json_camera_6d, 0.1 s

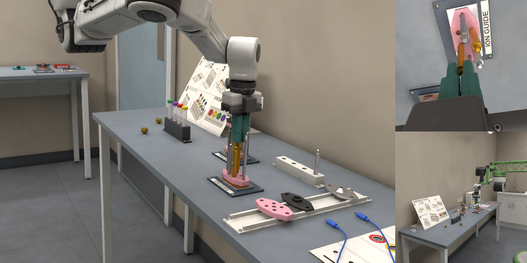R 111 16 1108, -3 96 27, -89 10 -45, 7. Base. Camera 1277, 3 -96 -27
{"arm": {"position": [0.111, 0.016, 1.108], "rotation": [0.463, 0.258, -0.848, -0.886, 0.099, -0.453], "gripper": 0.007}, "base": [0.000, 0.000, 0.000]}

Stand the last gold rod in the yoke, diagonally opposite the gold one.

{"arm": {"position": [0.110, 0.021, 1.110], "rotation": [0.462, 0.257, -0.849, -0.886, 0.099, -0.453], "gripper": 0.000}, "base": [0.000, 0.000, 0.000]}
